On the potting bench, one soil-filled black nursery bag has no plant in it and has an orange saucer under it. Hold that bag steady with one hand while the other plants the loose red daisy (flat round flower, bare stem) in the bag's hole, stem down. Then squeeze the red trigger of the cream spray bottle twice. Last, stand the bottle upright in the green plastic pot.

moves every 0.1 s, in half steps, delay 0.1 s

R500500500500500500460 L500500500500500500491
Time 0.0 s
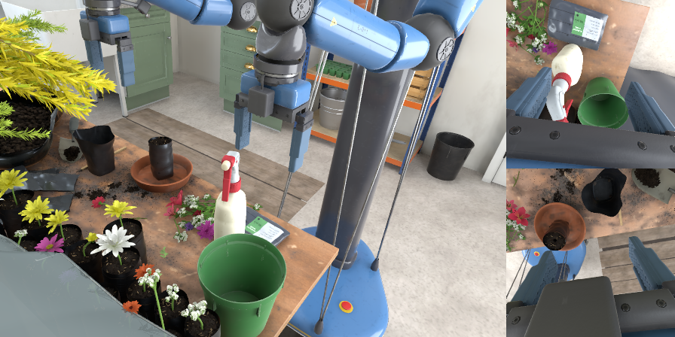C533 R431571441500600500419500559094e497536479 L513576375500600500581500441094e581535413

R500500497500502500460 L501494504
R501502494500506500460 L502484509
R500504487500512500500 L498480517504496502500
R501506482499520498461 L491480529508490501500
R501508477500524497500 L483484538512484503500
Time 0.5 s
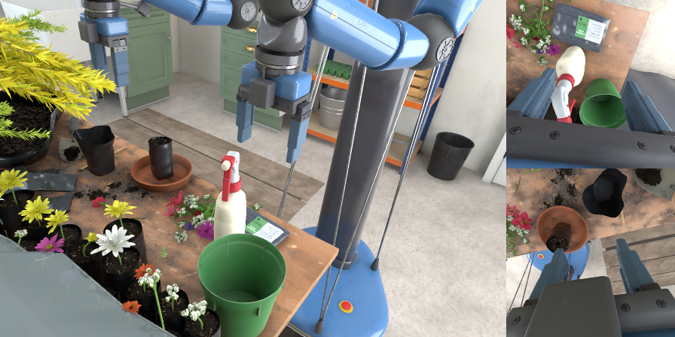C533 R431572439500600500424500565057e497536478 L513573378499600502582502443085e581535414

R501510477502524499500 L473490545516480505500
R502510476502526499500 L467498549521476505500
R501510474499526498500 L463506550524472505500
R499510476499526498500 L462508546522472506500
R502510476499526498500 L463508545522472506500
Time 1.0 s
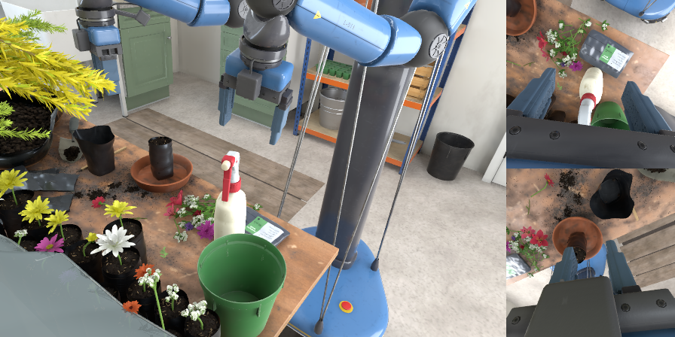C533 R431575432502600500442501581039e495535475 L504573391493598519592514464085e578534414

R502510476499524498500 L465508543523472508500
R501510474502524499500 L465508541523472508500
R501508474502526499500 L466508538523472508500
R501508474499526498500 L465506536523472508500
R502510476499526498500 L469506535522472506500
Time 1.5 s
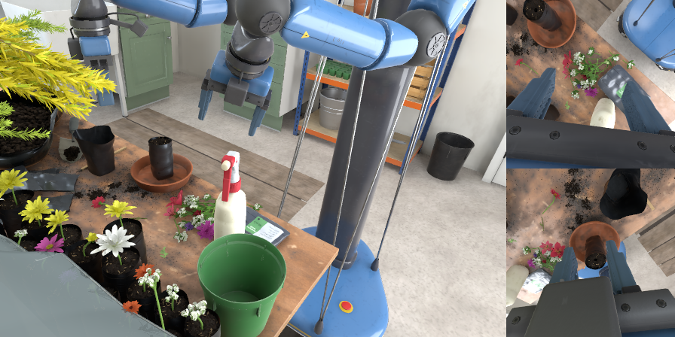C533 R431578425504600500464501593039e493533471 L494575402479591536597524494085e578534415

R501510477500526497500 L471506534522472506500
R499510476500526497500 L472506533523472508500
R501510474500526500500 L473504530523472508500
R502508476500524500500 L473502527522472506500
R502508476499524498500 L473502527522472506500
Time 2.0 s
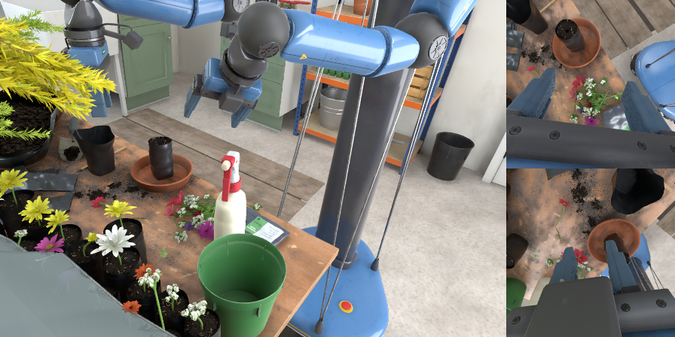C533 R431581418505600499488501599039e491530468 L486576411463580547593528526085e580535417

R501510474499526498500 L475502526523472508500
R499510476502526499500 L476502525523472508500
R499510476502526499500 L477502522522472506500
R502510476499526498500 L478502521522472506500
R501510474499524498500 L478500521523472508500
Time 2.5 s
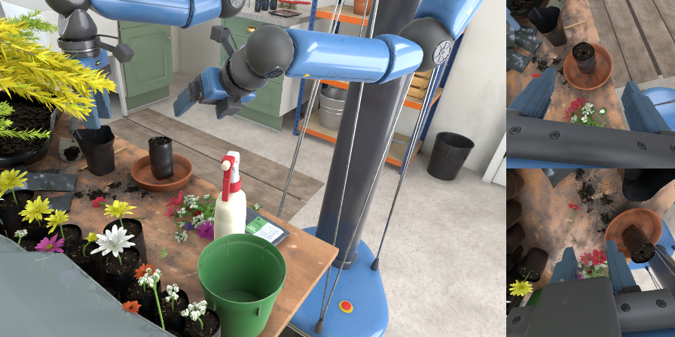C533 R431584411506600498513501599039e489528464 L479577418445567550580524555085e584537419

R501508474499524498500 L478502521523472508500
R502508476500526500500 L479500518522472506500
R501510474502526499500 L480500517522472506500
R499510476500524497500 L479500518523472508500
R501508477499524498500 L479502518522472506500
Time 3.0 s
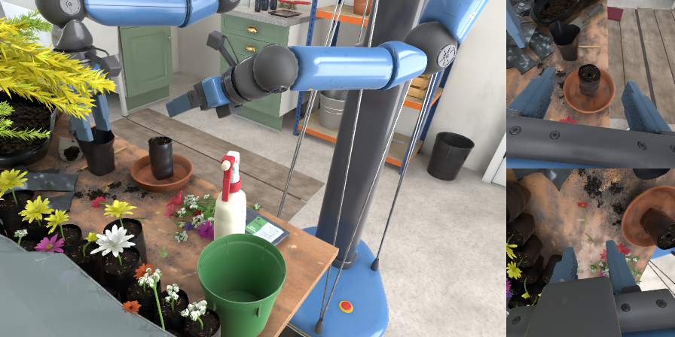C533 R431587404507600497537500593039e487524459 L473577423428552546560513579085e589540423

R501506482500520500500 L482500516519474506500
R500504487500514500500 L485500514519478506500
R500502493 L488500511515484504500
R500500497500502500500 L492500506508488504500
L495500504504494502500
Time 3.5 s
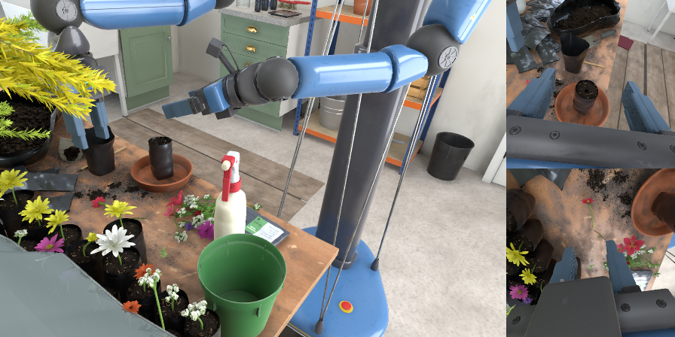C533 R431589400507600496549500587039e485522457 L468578427417542538542501591085e592541426

hold
hold
hold
R501504502 L500502500
R501516502e501516502 L500514500e501516502
R500530500e500534500 L500530500e501534502
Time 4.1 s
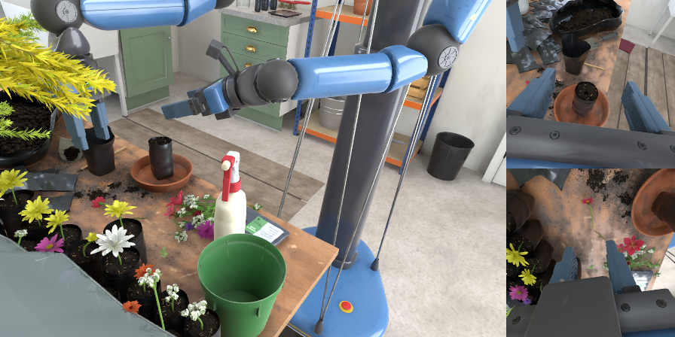C533 R431589400507600496549500587039e485522457 L468579427417541537541500591085e593541427

R500542500e500542500 L500544500e501544502
R499550498e500540500 L500550500e500542500
R500550500e500540500 L500548500e500540500
R500542500e500540500 L500544500e500540500
R500538500e500540500 L500538500e501540502
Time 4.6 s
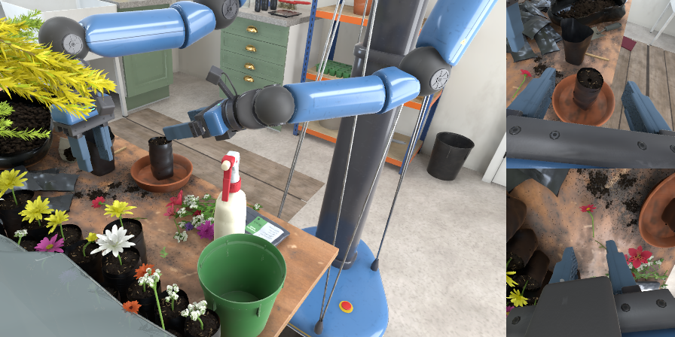C533 R431602400508600496549500587039e485532456 L468591427417541537541500591085e593552427

R500538500e500540500 L500538500e501540502
R501538502e501542502 L500538500e501540502
R501540502e501542502 L500538500e501542502
R500538500e501542502 L500536500e503542500
R500528500e501542502 L501530502e504542502
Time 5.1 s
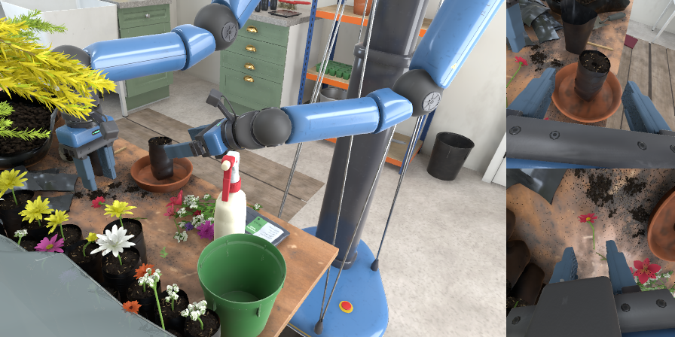C533 R431613400508600496549500587039e485544457 L468602427417541537541500591085e592563427

R500512500e501526502 L501514502e504526502
hold
hold
hold
hold
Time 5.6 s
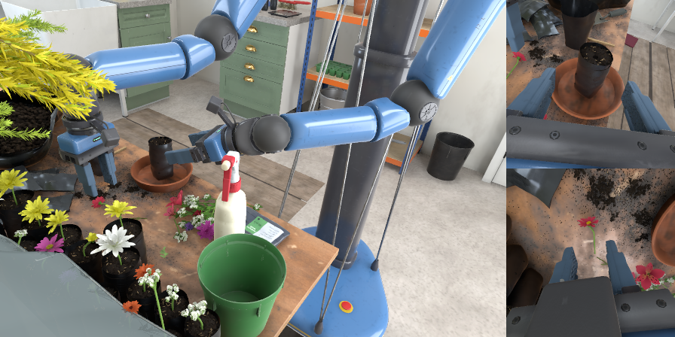C533 R431616400507600496549500587039e485549457 L468605427417541537541500591085e593569427

R501512502500498500497 L492510503500498500497
R502524503500494500496 L484520509
R504538505500492500500 L475530516500500500500
R504546505500492500500 L464538522500500500497
R502544503 L455538526
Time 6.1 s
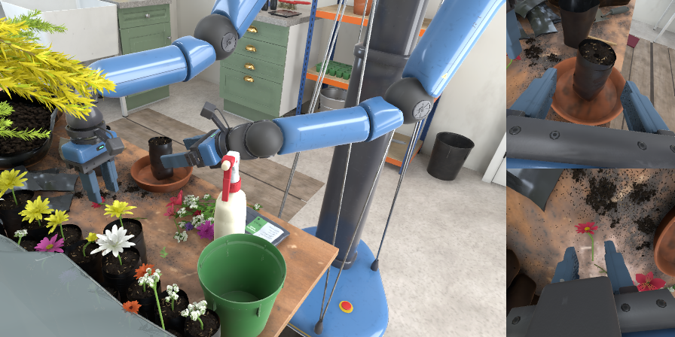C533 R432622401508600496545500589035e485549456 L463610430416541537540500592080e589568427

R501536502498496501497 L453532525500500500497
R501524502 L458522521
R500512500500500500497 L466512515500500500497
L478506511
R500498500500500500497 L488502507499500498497
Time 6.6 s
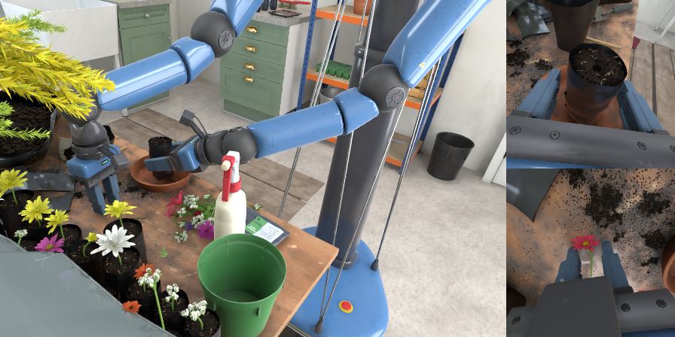C533 R432630401508600496543500590029e484548455 L452617435416540537540500592074e574561426

L494500502
R501500502500500500497 L498500501500500500497
hold
R500500500500500500497 L501500502500500500497
hold
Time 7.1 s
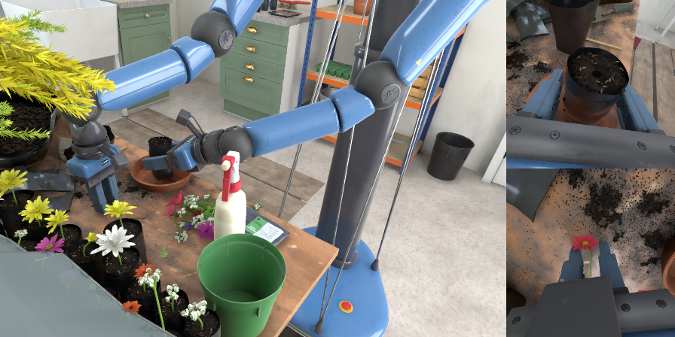C533 R432630401508600496543500590020e484548455 L451617436416541537540500592065e572560426

R502498499500500500497 L500500500500500500497
hold
R500500500500500500497 L502498499500500500497
hold
R500500500500500500497 L500500500500500500497
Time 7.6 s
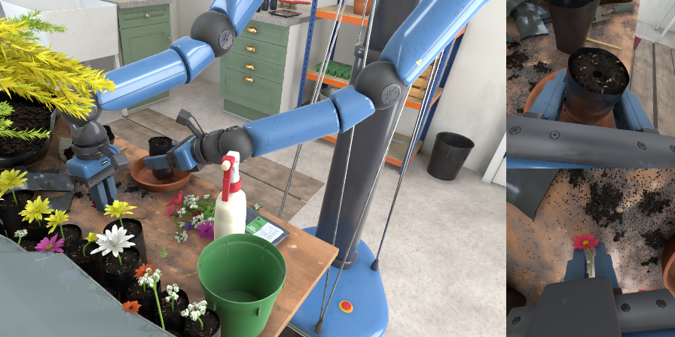C533 R432630401508600496543500590014e484547455 L451617436416541537540500592059e572560426

hold
R500500500500500500497
hold
R500498500500500500497
hold
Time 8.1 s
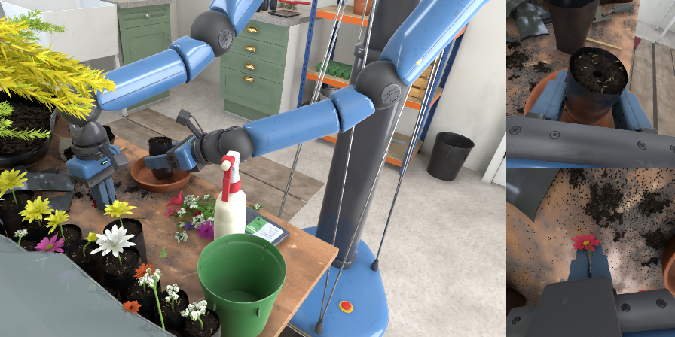C533 R432630401508600496543500590005e484547455 L451617436416541537540500592056e572560426

hold
hold
R499490498497496502500
R499476498495492506509
R498462497491484512500
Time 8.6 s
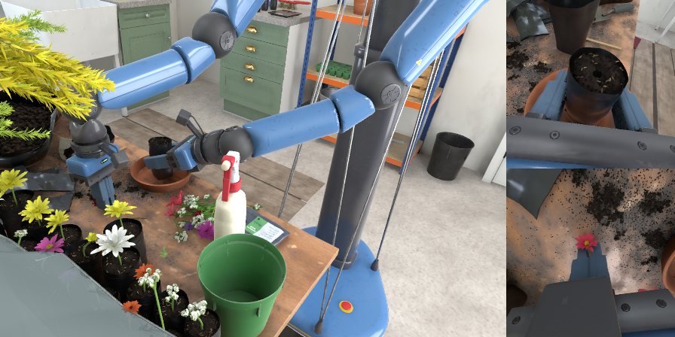C533 R432628401507600495541502591004e484548456 L451617436416541537540500592056e572560426

R496454495489478516500
R495452496487474520500
R496454498485472521500
R496458501485472521500
R494458505487472520500
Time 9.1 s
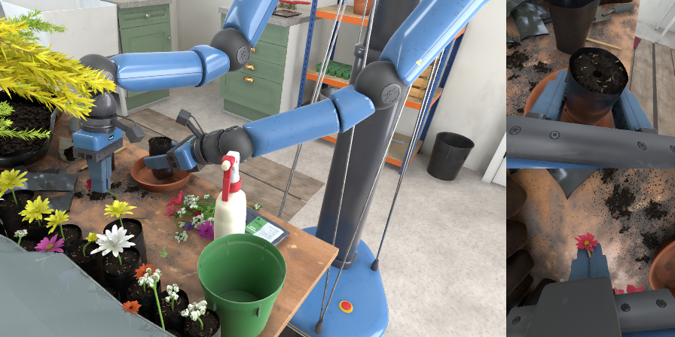C533 R431615400492598483518518597005e493557464 L451617436416541537540500592056e572560426

R493460508487472520500
R496462511485472521500
R497464512484472519500
R498464517484472519500
R499466518485472521500
